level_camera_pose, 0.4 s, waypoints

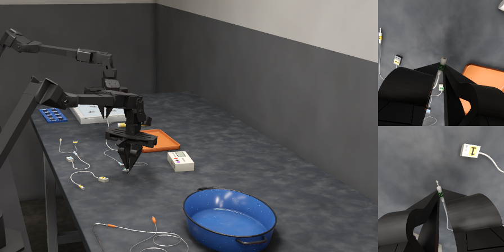R -166 612 1769, -6 100 5, -95 -8 30, 5. L -291 566 2189, -4 100 -5, 94 6 34, 7. Camera 649, 0 26 96, 100 -2 0
R458653692494600505405492530005 L427642797496600495594506534007

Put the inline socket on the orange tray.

R458637694490598515409485540001 L426603802503599484599499514003
